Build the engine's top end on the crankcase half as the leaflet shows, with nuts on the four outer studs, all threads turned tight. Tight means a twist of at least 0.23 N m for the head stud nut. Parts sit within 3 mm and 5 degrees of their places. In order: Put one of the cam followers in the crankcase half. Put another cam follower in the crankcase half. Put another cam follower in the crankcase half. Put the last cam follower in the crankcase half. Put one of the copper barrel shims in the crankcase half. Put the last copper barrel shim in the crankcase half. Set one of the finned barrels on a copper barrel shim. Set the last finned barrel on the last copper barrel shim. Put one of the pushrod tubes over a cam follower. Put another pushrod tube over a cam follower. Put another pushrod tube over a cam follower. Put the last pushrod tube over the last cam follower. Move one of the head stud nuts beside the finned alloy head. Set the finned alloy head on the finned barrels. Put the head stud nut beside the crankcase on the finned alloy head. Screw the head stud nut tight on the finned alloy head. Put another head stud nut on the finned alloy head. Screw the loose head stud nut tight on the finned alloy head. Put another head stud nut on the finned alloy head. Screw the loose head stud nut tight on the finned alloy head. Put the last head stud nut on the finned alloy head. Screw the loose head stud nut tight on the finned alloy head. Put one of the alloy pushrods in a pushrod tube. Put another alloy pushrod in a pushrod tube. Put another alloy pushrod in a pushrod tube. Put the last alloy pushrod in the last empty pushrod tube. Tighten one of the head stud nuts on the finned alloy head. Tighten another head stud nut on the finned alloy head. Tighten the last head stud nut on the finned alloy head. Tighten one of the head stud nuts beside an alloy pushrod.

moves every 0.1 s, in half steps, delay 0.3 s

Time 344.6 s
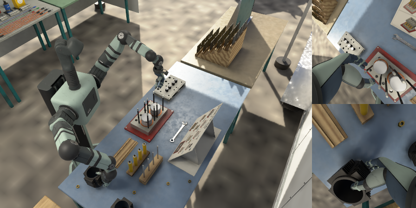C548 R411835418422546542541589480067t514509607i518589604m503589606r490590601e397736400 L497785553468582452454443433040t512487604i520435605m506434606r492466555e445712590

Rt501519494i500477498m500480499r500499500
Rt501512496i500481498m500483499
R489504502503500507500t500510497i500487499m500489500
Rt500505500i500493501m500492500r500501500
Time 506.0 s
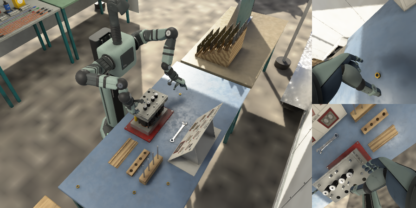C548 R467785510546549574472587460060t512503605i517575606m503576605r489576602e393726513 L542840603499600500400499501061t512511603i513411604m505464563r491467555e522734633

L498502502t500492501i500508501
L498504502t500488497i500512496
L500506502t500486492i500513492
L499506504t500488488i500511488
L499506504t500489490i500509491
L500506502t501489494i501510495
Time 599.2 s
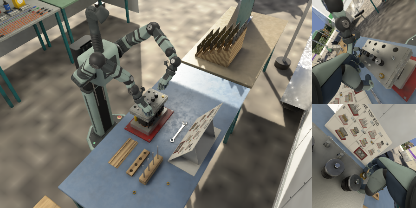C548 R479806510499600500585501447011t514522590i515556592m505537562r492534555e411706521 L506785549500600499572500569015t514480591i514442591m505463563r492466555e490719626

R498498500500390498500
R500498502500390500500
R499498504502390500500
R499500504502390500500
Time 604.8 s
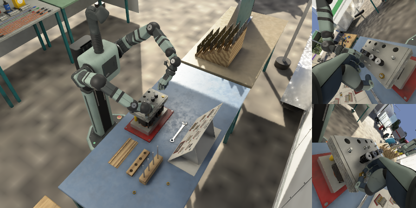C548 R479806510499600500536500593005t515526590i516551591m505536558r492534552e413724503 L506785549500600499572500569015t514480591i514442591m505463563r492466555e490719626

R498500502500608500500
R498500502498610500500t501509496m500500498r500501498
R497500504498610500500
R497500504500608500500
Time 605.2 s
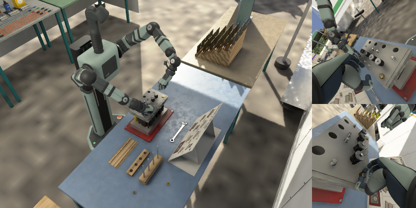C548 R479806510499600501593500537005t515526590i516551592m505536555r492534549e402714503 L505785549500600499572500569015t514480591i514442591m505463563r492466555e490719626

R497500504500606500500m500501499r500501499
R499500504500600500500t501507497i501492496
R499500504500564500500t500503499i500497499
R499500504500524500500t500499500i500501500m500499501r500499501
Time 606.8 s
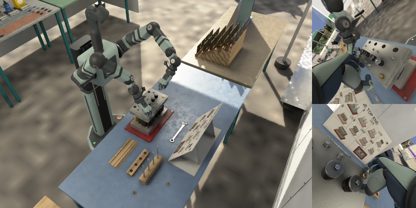C548 R479807510499600501582501443010t514523590i515556592m505536555r492534549e412707522 L506785549500600499572500569015t514480591i514442591m505463563r492466555e490719626

R498498500500390500500
R500498502502390500500
R500500502502390500500m500500501
R498500502500392498500t500499500m500500503r500499502
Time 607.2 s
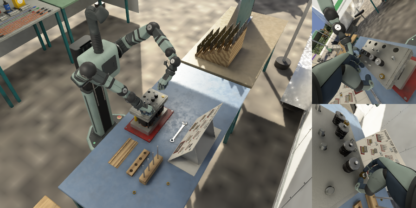C548 R479806510499600500598501520010t514523590i514556592m505536557r492534551e402712506 L505785548501600499572500569015t514480591i514442591m505463563r492466555e490719626

R498498502500392498500r500499503
R498498502500394500500i500499500m500501504r500500504
R497500504500428502500i500495500
R497500504500472502500i501495500
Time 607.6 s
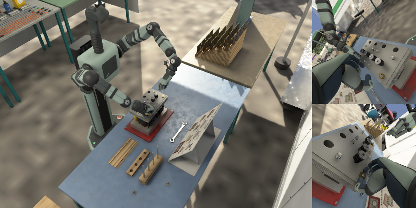C548 R479806510500600500551500586010t514523590i514556592m505536559r492534553e410722502 L506785549501600499572500569015t514480591i514442591m505463563r492466555e490719626

Ri501495500m500500501
Rt500501500i500499499
Rt500504499i500497498m500500499r500500499
Rt501508498i501494497m500500497r500500497
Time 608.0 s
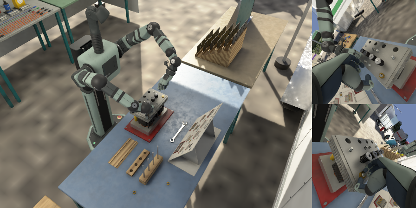C548 R479806510499600500520500598009t514523590i515552592m505537562r492534555e416727503 L506785549500600499572500569015t514480591i514442591m505463563r492466555e490719626

Rt501509497i502492496
R498498500500504500500m500500497
R498498500500538500500t501509497i502491496m500500497r500500498
R498498502500582500500r500500498e449464488
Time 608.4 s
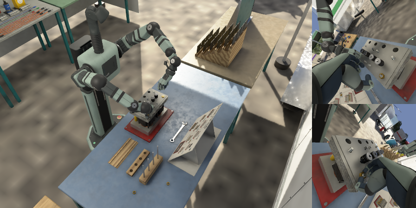C548 R479806510499600500521500598006t514526590i515552591m505537560r492534553e416727503 L506785549500600499572500569015t514480591i514442591m505463563r492466555e490719626

R496498501500604500500m500500497r500500498
R496500501500608500500t501509496r500500498
R498500502498608500500
R497500504498610500500i500490495m500500498r500500498
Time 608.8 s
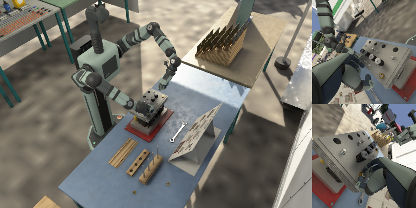C548 R479806510499600501567500575005t514526590i517551592m505537557r492534551e407720501 L505785548500600499572500569015t514480591i514442591m505463563r492466555e490719626

R497500504500610500500
R497500504500608500500
R497500504500606500500m500501498r500501499
R499500504500604500500t501508496i502491495m500501499r500501499
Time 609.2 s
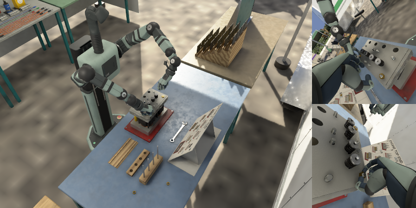C548 R479807510499600501600501500005t515526590i515552592m505537554r492534549e402711508 L505785549501600499572500569015t514480591i514442591m505463563r492466555e490719626

R499500504500574500500t501503498i501496498
R499500504500532500500t501500500i499500500m500499501r500499501
Rt501500500i499501500r500499501
Rt501499500
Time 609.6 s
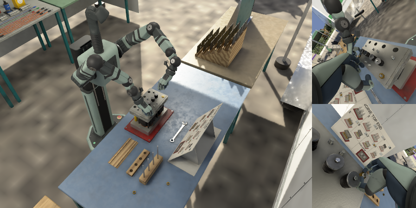C548 R479807510499600501576501435006t514526590i516552592m505538553r492535548e413707524 L506785549500600499572500569015t514480591i514442591m505463563r492466555e490719625

Rt501499500i500501500
Rt501498500i500502500
Rt501497501i500503500
Rt500497500
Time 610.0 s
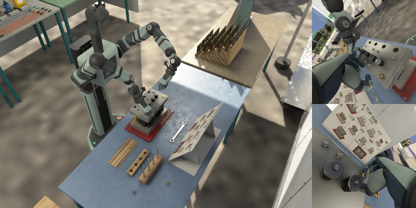C548 R479807510499600501574501432008t514524590i515553592m505537554r492534549e414707525 L505785549501600499572500569015t514480591i514442591m505463563r492466555e490719626

Rt500499500i500502500
Rt500501500i500502500
Rt500502500
hold
hold
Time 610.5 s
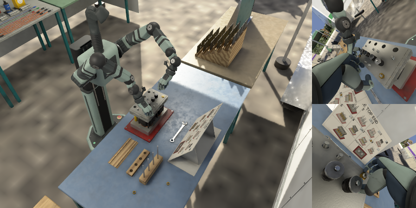C548 R479807510499600501574501432011t515522591i515556592m505537554r492534549e414707525 L506785549500600499572500569015t514480591i514442591m505463563r492466555e490719626

Rt499498500i499503500m500500501r500500501
Rm500500505r500500503
Ri499503500r500499505
Ri500501500m500500505r500500505
Rt500499500i500499500m500500504
Rr500500502
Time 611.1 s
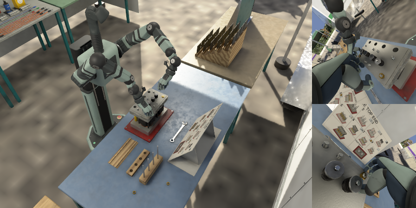C548 R479807510499600501574501432014t514521591i514559591m505536557r492534551e414707525 L506785549500600499572500569015t514480591i514442591m505463563r492466555e490719626

Rm500500502r500500501
R498498500500488500500
R496498499500456500500m500500501
R496498499500426500500
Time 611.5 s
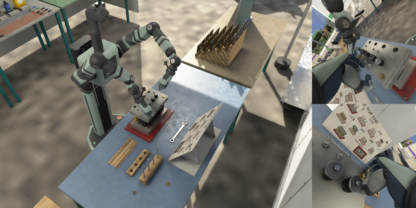C548 R479807510499600501574501432014t514520591i514558591m505536561r492534555e414707525 L506785549500600499572500569015t514480591i514442591m505463563r492466555e490719626

R496500499500416500500
R496500499500414498500
R496498499500414498500
R498498500500414500500
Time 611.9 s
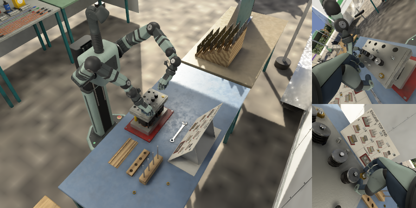C548 R479807510499600501596502474014t514520591i514558591m505536562r492534555e406708513 L506785549501600499572500569015t514480591i514442591m505463563r492466555e490719626

R500500502500414500500
R500500502500424500500t500502500i500498500
R498498500498456500500t501505500i501495500
hold
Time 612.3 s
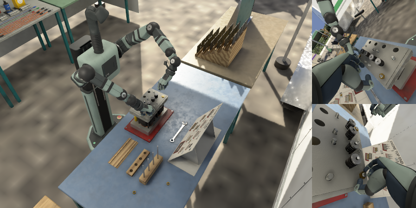C548 R479807510499600501592501539014t514520591i514558591m505536562r492534555e402714504 L505785549501600499572500569015t514480591i514442591m505463563r492466555e490719626

R497498504500500500500i501495500
Rt500502500i500495500
Ri499500500
Rt500500499i500499500
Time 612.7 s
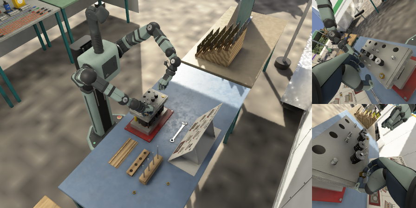C548 R479806510499600500583501556007t515525591i515554592m505536562r492534555e404716503 L506785549501600499572500569015t514480591i514442591m505463563r492466555e490719626

Rt500505497i501493496m500500499r500500499
Rt501511494i503486493m500500497r500500497
Rt502515492i504484490
Rm500500497
Rt501516492i502483490m500500497r500500498
R498498500500506500500t502516492r500500498
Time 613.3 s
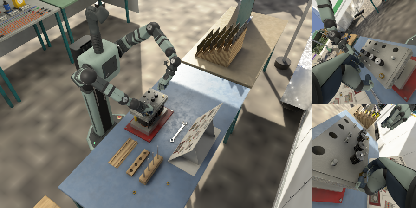C548 R479806510499600500583501555005t515526590i516551591m505536560r492534553e404716503 L506785549500600499572500569015t514480591i514442591m505463563r492466555e490719626

R498500500500522500500m500500497r500500498e492500497
R498500502500536500500r500500498
R496500501500542500500
R496500499500544500500m500500498r500501498
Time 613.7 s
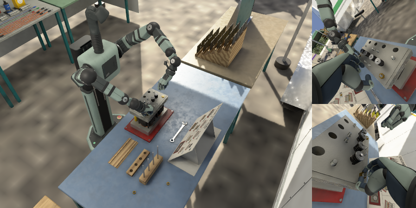C548 R479806510499600500585501552005t515526590i516551592m505536557r492534551e403716503 L506785549500600499572500569015t514480591i514442591m505463563r492466555e490719626

R498500500500544500500
R498500500500542500500
R498500502500542500500t504516491m500501499r500501499
R498500502500538500500
